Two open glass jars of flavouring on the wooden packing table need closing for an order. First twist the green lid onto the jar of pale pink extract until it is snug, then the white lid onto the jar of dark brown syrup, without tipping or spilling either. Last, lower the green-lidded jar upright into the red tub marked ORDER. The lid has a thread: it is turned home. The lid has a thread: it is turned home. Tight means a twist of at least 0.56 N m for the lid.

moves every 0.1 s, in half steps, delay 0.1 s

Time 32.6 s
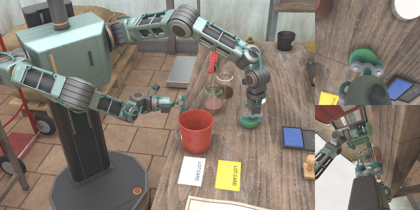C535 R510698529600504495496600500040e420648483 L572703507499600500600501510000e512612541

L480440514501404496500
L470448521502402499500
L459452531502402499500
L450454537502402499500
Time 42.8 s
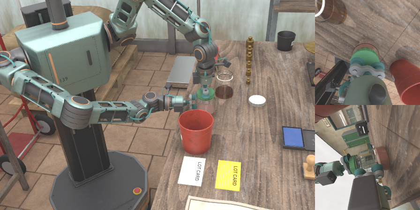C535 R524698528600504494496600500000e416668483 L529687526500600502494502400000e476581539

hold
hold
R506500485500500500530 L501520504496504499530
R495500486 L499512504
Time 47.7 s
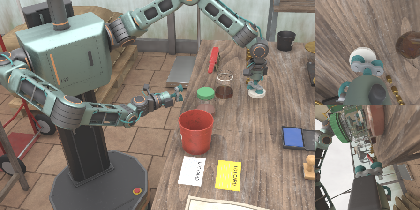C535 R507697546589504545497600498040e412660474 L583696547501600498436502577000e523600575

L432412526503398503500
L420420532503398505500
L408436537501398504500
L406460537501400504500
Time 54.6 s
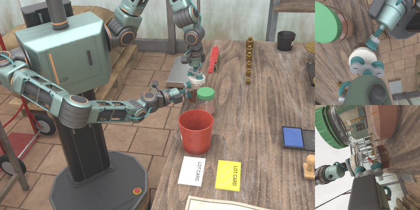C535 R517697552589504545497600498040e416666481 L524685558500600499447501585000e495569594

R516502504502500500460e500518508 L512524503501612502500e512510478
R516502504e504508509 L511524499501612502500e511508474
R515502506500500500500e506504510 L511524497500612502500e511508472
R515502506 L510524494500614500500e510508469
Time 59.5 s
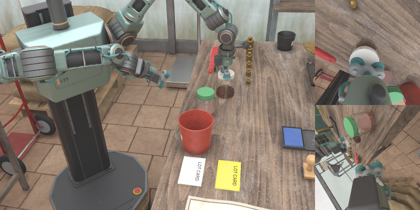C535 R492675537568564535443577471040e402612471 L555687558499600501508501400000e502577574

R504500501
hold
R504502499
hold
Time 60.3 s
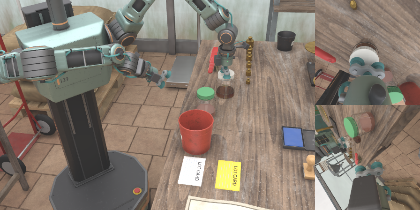C535 R492675537568564535443577471040e402612471 L555687558500600501508501400000e502577573

L502500499
L500496498
L497486497498498500500
L494476492497496497500
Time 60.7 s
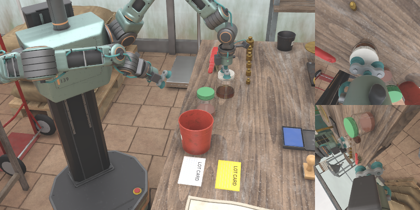C535 R492675537568564535443577471040e402612471 L555685558500600500508500400040e500575574

L486464482493496488500
L476458471487494478500e445462507
L468464463480494466500e429462487
L464474456475494459500e421466468
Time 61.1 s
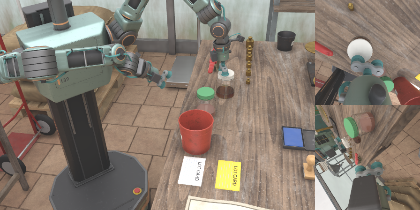C535 R493675537568564535443577471040e402612471 L551678553512599493512492401040e493570575

L462478453474492456500e427474472
L461480449475496461500e435480480
L458478446489504479500
L451476438504512499500
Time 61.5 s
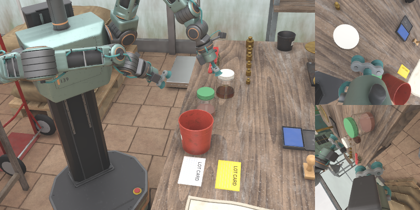C535 R492675537568564535443577471040e402612471 L542672541541588477508471405040e474564568

L448478434519520521500
L450486436530526536500
L463504452533528541500
L479522470529528540500
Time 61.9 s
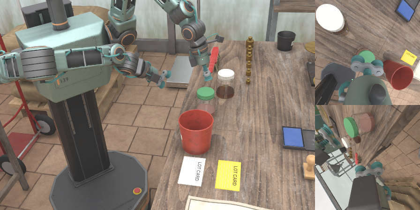C535 R492675537568564535443577471040e402612471 L531670528518598490495491401040e470565561

L489526485521522532500
L496520493513514522500
L498510500505506512500
L498504501
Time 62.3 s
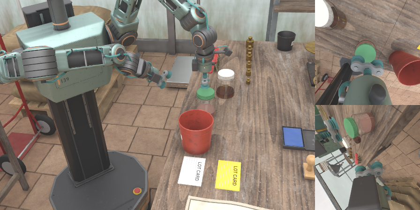C535 R493675537568564535443577471040e402612471 L530674526501600500485500401040e476569557

hold
hold
hold
L501518496500500500460
L501536494
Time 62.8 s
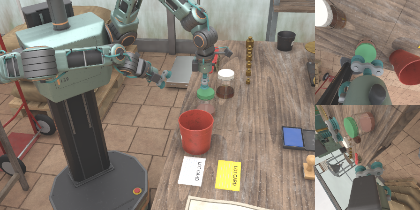C535 R492675537568564535443577471040e402612471 L530675526500600500484500401040e478570556

L503542497
L502538499
L500528500
L498518501
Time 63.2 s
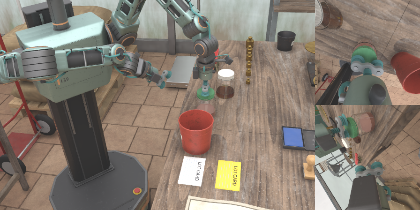C535 R492675537568564535443577471040e402612471 L530684525500600500484500401000e482574552

L498510501
L500512500
L500514500
hold
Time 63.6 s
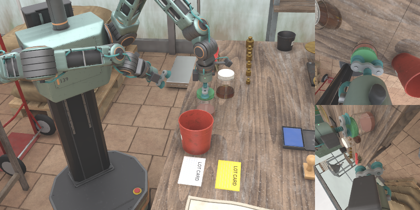C535 R492675537568564535443577471040e402612471 L530684525500600500484501401000e482574552

hold
L499496498
L497474495
L496438484
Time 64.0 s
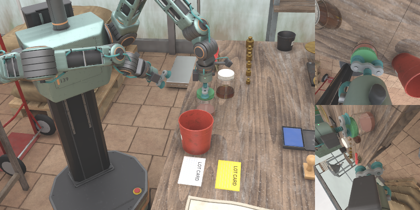C535 R492675537568564535443577471040e402612471 L530684525500600501484501401000e481573552

L491408471
L482396446
L480398423
L476404405
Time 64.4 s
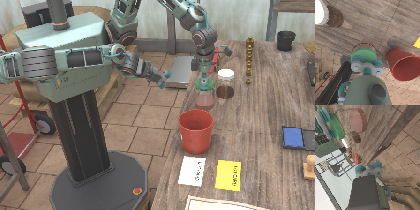C535 R492675537568564535443577471040e402612471 L528668519500600501484501401000e474569556

L473412394
L469428385
L468448381
L472478398
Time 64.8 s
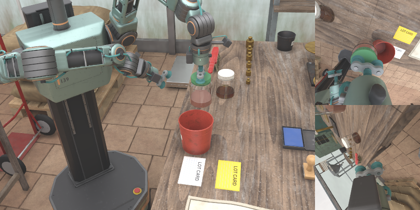C535 R492675537568564535443577471040e402612471 L521648494500600502484502401000e472571551

L479500420
L487512453
L495514480
L497508495
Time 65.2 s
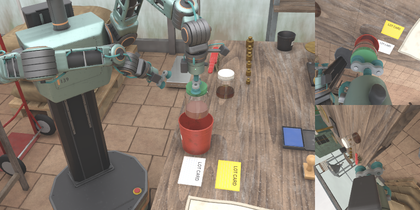C535 R492675536568564535443577471040e402612471 L517649479500600502484501401000e474575545

L498504500
hold
hold
hold
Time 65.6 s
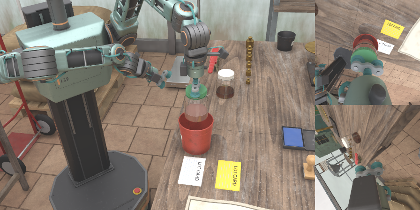C535 R492675537568564535443577471040e402612471 L517650479500600501484501401000e474576545

hold
L501506502
L501518502
L500540502
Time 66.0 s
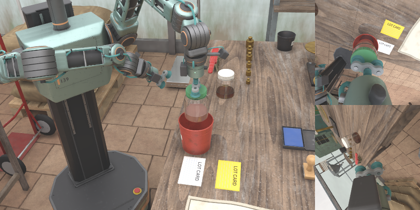C535 R492675537568564535443577471040e402612471 L517652479500600501484501401000e474576544

L499560504
L500576502e510516484
L500586500e516524477
L500582500e515526475
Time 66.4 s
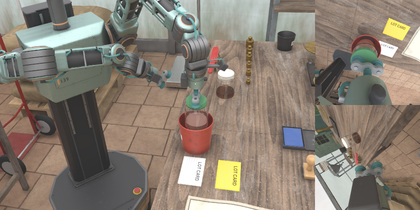C535 R492675537568564535443577471040e402612471 L517666479500600501484501401000e476580539

L500574500e512526476
L500558500e511522482
L500538500e507516489
L500520500e505508495
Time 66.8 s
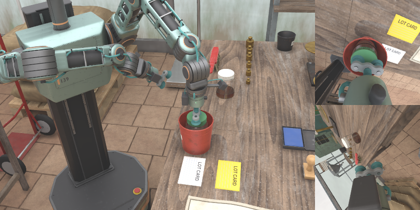C535 R492675537568564535443577471040e402612471 L517681480500600501484501401000e478586535

L498510500e504502499
hold
hold
hold
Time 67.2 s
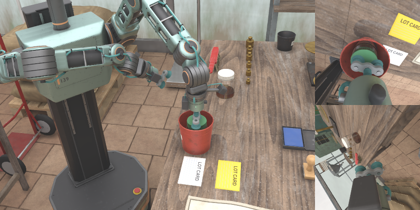C535 R492675537568564535443577471040e402612471 L517683480500600501484501401000e478586534

L500502498
L500504500498500500530
hold
hold
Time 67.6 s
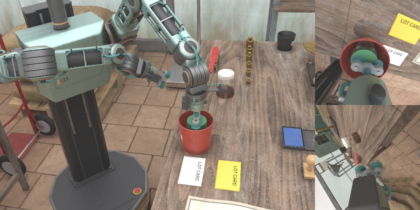C535 R492675537568564535443577471040e402612471 L517683480500600501484501401000e478586534

L500502498
hold
hold
hold
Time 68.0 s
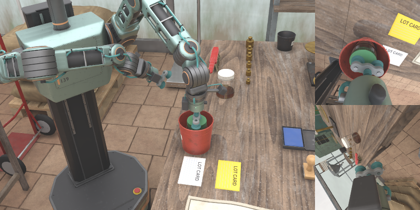C535 R492675537568564535443577471040e402612471 L517684479500600501484501401040e478586534

hold
L500496500
L500486500
L500472502
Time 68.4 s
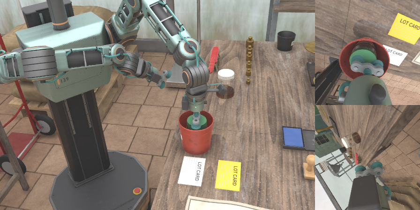C535 R492675537568564535443577471040e402612471 L517683479500600500484500401040e478586535

L498454501496500499500
L497440503493500496500
L493434511482500489500
L489436518471500483500
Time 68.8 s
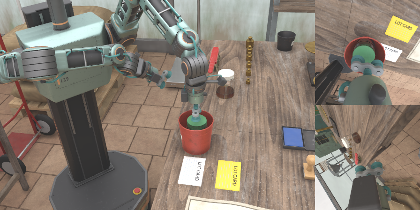C535 R492675537568564535443577471040e402612471 L517672480502600496484496401040e473578541

L486438523464500479500
L485440525459500475500
L486444523459500475500e446452569
L486450521463500476500
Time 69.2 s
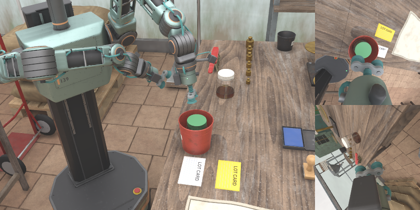C535 R492675537568564535443577471040e402612471 L514661484517594472482475405040e463568552

L490462516471500483500
L493474511480500489500
hold
L500498500
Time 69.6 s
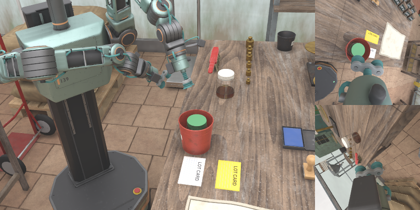C535 R492675537568564535443577471040e402612471 L512651488529582451477456413040e455562562

L500500498500500500500
L500500500
hold
hold
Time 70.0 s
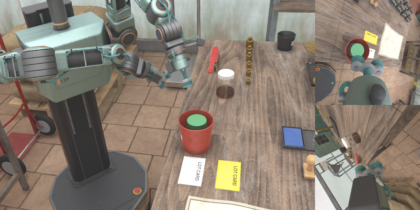C535 R492675537568564535443577471040e402612471 L512652488529582451477456413040e455562562

hold
hold
hold
hold
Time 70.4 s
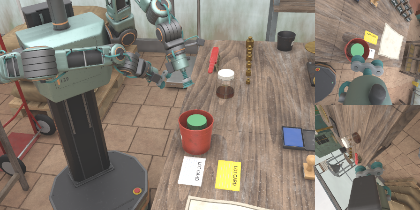C535 R492675537568564535443577471040e402612471 L512652488529582451477456413040e455562562

hold
hold
hold
hold
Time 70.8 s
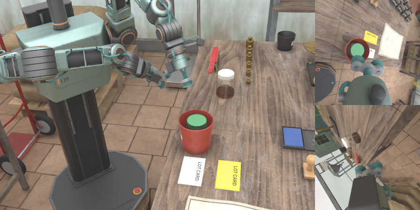C535 R492675537568564535443577471040e402612471 L512652488529582451477456413040e455562562

done
